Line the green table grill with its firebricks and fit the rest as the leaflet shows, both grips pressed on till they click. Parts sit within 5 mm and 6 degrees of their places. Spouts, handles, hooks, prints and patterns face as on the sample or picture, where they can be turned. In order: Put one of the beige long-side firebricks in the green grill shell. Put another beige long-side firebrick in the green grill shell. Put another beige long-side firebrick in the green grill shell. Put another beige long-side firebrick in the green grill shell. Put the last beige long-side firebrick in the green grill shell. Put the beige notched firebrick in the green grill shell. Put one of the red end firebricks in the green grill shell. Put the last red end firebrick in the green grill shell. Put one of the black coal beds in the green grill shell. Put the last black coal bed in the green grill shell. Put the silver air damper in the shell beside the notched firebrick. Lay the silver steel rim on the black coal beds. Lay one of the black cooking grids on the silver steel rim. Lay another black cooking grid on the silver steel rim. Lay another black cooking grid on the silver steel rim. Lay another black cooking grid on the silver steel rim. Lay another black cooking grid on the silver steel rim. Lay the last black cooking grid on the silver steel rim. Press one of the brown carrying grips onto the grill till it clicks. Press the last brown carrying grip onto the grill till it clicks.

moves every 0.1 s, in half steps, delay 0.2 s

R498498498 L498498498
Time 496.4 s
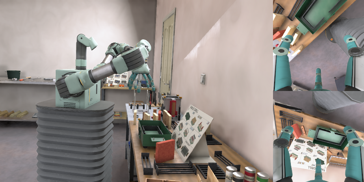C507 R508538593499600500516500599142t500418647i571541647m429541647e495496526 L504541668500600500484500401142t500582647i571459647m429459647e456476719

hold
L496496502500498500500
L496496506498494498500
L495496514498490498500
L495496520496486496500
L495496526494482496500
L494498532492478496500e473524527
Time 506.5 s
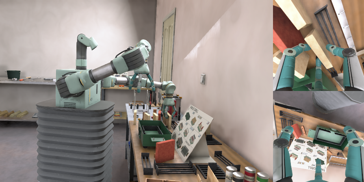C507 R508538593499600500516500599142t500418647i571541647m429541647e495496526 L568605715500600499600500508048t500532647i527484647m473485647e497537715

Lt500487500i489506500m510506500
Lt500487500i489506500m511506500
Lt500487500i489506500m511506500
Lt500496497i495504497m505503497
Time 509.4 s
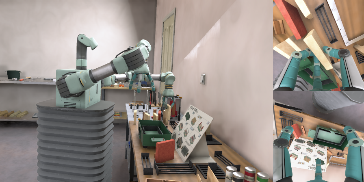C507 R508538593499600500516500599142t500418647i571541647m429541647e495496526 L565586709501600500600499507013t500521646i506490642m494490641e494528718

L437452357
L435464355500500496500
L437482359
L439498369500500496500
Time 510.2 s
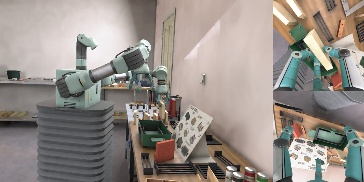C507 R508538593499600500516500599142t500418647i571541647m429541647e495496526 L548576668505600501600495507013t500521646i506490642m494490641e495524717

hold
L496498498
hold
L498496498
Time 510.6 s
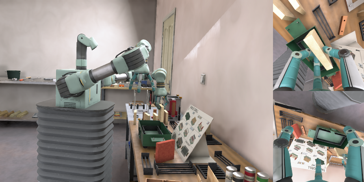C507 R508538593499600500516500599142t500418647i571541647m429541647e495496526 L546579665505600500600495507013t500521646i506490642m494490641e496526716

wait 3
L498496500
hold
hold
L498506500
L498518500
L498534500
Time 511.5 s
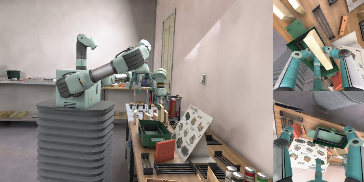C507 R508538593499600500516500599142t500418647i571541647m429541647e495496526 L546580665505600500600495507013t500521646i506490642m494490641e496527716

L500544500
L500550502
L500552504
L500554504
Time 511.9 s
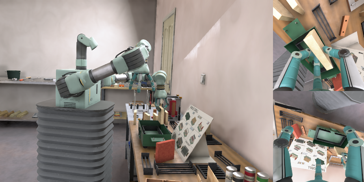C507 R508538593499600500516500599142t500418647i571541647m429541647e495496526 L547584665505600500600495507013t500521646i506490642m494490641e496529717

L500552502
L498550500
L498544498
L498536498
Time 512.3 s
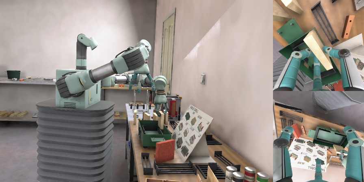C507 R508538593499600500516500599142t500418647i571541647m429541647e495496526 L547592666504600500600496507013t500521646i506490642m494490641e496534717

L498528498
L498518498
hold
hold
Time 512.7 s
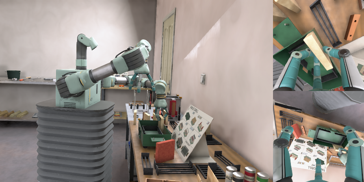C507 R508538593499600500516500599142t500418647i571541647m429541647e495496526 L547600666505600500600495507013t500521646i506490642m494490641e496537717

hold
hold
L498496498
hold
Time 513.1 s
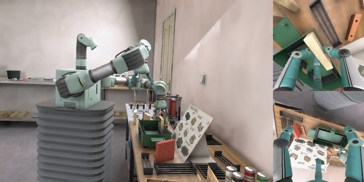C507 R508538593499600500516500599142t500418647i571541647m429541647e495496526 L547601666505600500600495507013t500521646i506490642m494490641e496538717

hold
hold
L498494498
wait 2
Li484516486m515515487
Lt500476487i485514486m515514487
L498496498t500488495i494508495m506508495
Lt500501500i502500500m498500500
Lt500502500i503499500m497499500
Lt500503500i504499500m496499500
Lt500503499i504499500m496499500
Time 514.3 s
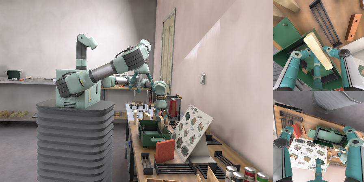C507 R508538593499600500516500599142t500418647i571541647m429541647e495496526 L547601666505600500600495507016t500522647i507489642m493489642e496538717

Lt500508500i513495503m487496503
Lt500507500i519494504m482494504
Li516496504m484496504
Li509499502m491498502
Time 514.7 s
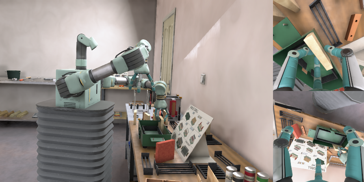C507 R508538593499600500516500599142t500418647i571541647m429541647e495496526 L547601666505600500600495507030t500529646i515486643m485487643e496538717

hold
Lm499500501
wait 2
L496480498
L496462500
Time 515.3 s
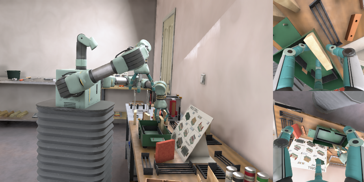C507 R508538593499600500516500599142t500418647i571541647m429541647e495496526 L547601666505600500600495507048t500531646i527484646m472484647e496538717

L496440502
L494426508502500500500
L492418536506498502500
L487420569512498503500
